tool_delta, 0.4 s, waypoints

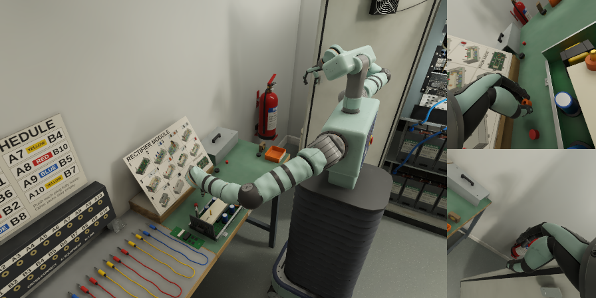R 462 624 1519, 0 100 0, -74 0 68, 39, tips 13 14 105, 20 64 106, 5 65 105. L -132 940 1002, -2 100 0, 2 0 -100, 9, tips 12 -26 105, 20 -48 106, 5 -49 105. Base. Camera 995, -2 57 82, 100 4 0

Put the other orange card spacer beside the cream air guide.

R501499500t500500500m500499500 L525600456500501482491t501492498i499505498m500503498 B500500500
